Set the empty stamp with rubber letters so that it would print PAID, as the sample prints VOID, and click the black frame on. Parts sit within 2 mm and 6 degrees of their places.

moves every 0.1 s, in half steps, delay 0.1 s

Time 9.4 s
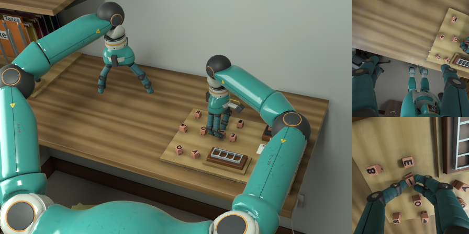C540 R512734512500600496443497418013t500484645i512515646m488514646e552683451 L444687514500600500598500480126t500575645i512426647m488426647e387645469

Rt500514494i500487495m500489496
R500498500
R500482500i500486495
R498462499500496500500i500485494m500497499
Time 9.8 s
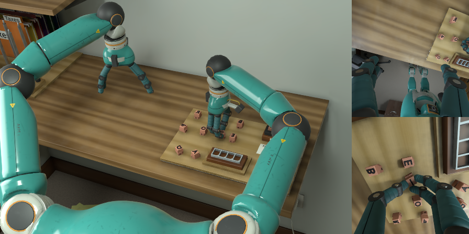C540 R512734512500600496443497418005t500488643i512515646m488505643e552683451 L444687514500600500598500480126t500575645i512426647m488426647e387645469

R499440492500468500500i500484494
R499428480500438500500t500511496
R499446459500418500500
R497472439500408500500
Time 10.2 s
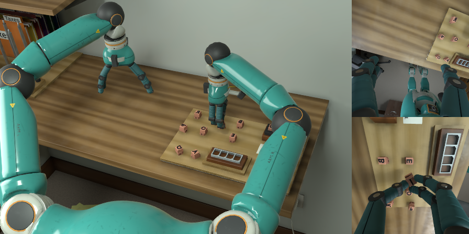C540 R512721509501600497471497404004t500488644i512515647m488504642e552678450 L444687514500600500598500480126t500575645i512426647m488426647e387645469

R499490428500404500500e546482463
R497498424500404500500e546484463
R494504421498410499500t500509496i500485494m500500501e544498464
R496512425497424500500t500508497i500485495e537504469
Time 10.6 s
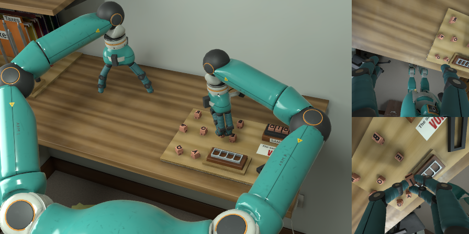C540 R512718495503600498533497406004t500488644i512515647m488504643e561674443 L444687514500600500598500480126t500575645i512426647m488426647e386644469

R499516446499452502500i500486495m500500501e528506477
R499520470499480502500t500507497i500488496
R499512489t500506498m500502501
R500506497498500499500t500505498i500490496
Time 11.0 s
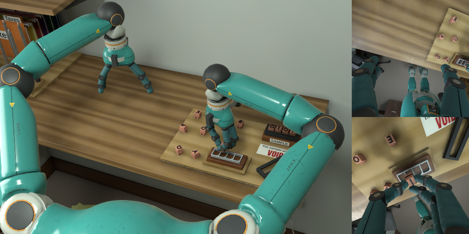C540 R511722483503600499567497425005t500488644i512515647m488504644e567676438 L444687514500600500598500480126t500575645i512426647m488426647e386644469

Rt500504499i500490497m500503501
Rt500503499i500491497
Rt500502499i500492497m500502500
Rm500502500
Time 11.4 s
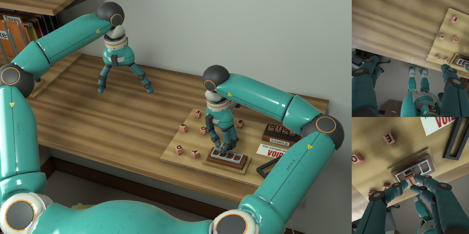C540 R511722483504600498566496425007t500487645i512515647m488506645e567676438 L444687514500600500598500480126t500575645i512426647m488426647e386644469

Ri500492497
Rt500505498i500491497m500500501
R500500503t500509497i500489496m500497499
R499506504496502499500t500510496i500488495m500496498
R500514506494504498500
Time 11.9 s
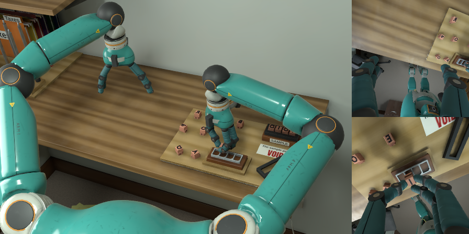C540 R511722483504600498566496425008t500486645i512514647m488508645e567676438 L444687514500600500598500480126t500575645i512426647m488426647e386644469

R499518504497504497500t500508497i500489496m500499500
R499518502t500507497
R500514500
R500512500t500506498i500490497
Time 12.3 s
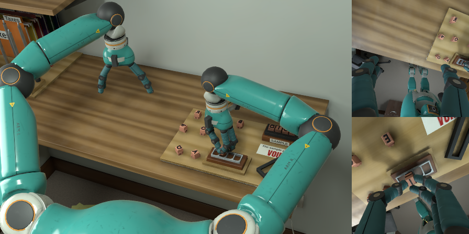C540 R511726484505600495564493424006t500487645i512514647m488505644e566678440 L444687514500600500598500480126t500575645i512426647m488426647e386644469

R500514500m500501500
R500514500t500505499
R500508500t500504499i500491497m500502501
Ri500492497m500502501
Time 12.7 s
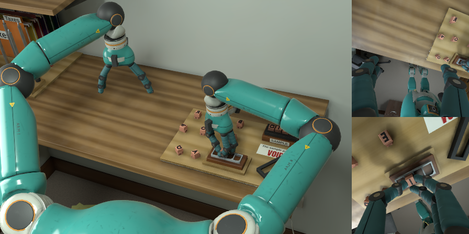C540 R511728484505600495564493424006t500487645i512515647m488505644e566679440 L444687514500600500598500480126t500575645i512426647m488426647e386644469

Rt500503499m500503501
Rt500502499i500493497
Rt500501500i500494498m500502501
Rt500502499i500493498
Rt500503499i500494498m500499500 L498500499
R500504500t500501500i500498500m500499500 L485500493
Rt500499500i500501500m500500499 L468500485
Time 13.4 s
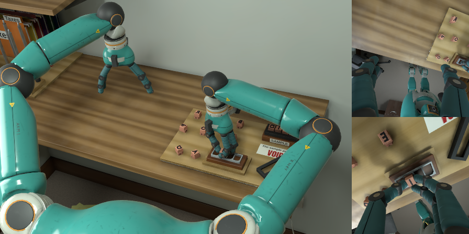C540 R511729484505600496564493424009t500486645i512514647m488509646e566679440 L444687514499600500598500480126t500575645i512426647m488426647e386644469

Rt500498500i500502500m500503500 L446500474
R500500500t500497500i500504500m500504500 L431500464
R500488500t500496500i500505500m500505500 L425500461
R496474502t500491500i500509500m500512501 L429500462
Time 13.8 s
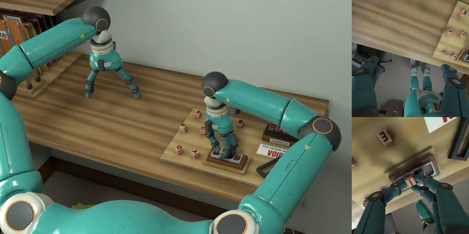C540 R511729484505600495564493424013t500484645i512517647m488510645e566679440 L433688509500600500598500480126t500575645i512426647m488426647e374644465

R482460508500506500500i500506500m500511501 L447500473
R464454514500516500500m500509501 L465500483
R438468523500532500500m500505501 L482500493
R414488532502546501500
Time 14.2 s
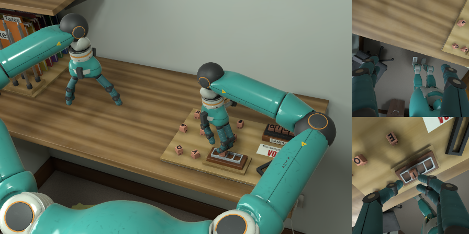C540 R507721485505600496560494420030t500475646i512524647m488521646e562676442 L421687502500600500598500480126t500575645i512426647m488426647e361646460

R405498537502556501500
R408502536503558500500
R417516531504552501500
R431530525504540501500
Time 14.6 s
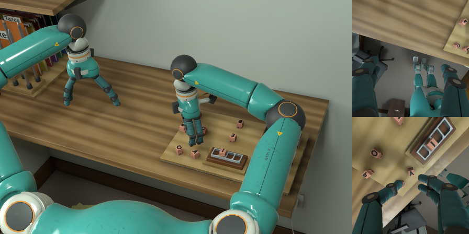C540 R488720493503600495525495403032t500475645i512524647m488523647e546674452 L420687502500600500598500480126t500575645i512426647m488426647e361646460

R460534516503524500500
R486530507
R499520502
hold
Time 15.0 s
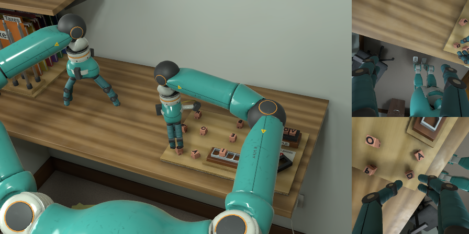C540 R478726496502600497505496400032t500475645i512524647m488523647e538676456 L420687502500600500598500480126t500575645i512426647m488426647e361646460

hold
hold
hold
R500520500499504502500t500504500i500495500m500496500e503504500
R500540500499506502500t500512500i500489500m500489500
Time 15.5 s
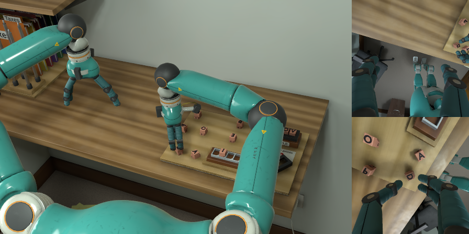C540 R478727496502600497506497400032t500475645i512524647m488523647e538677456 L420687502500600500598500480126t500575645i512426647m488426647e361646460

R500536500500504500500t500504499i500497499m500496499
R500520500t500502500i500497500m500497500
Rt500501500i500499500m500499500
Rt500508498i500493499m500494499
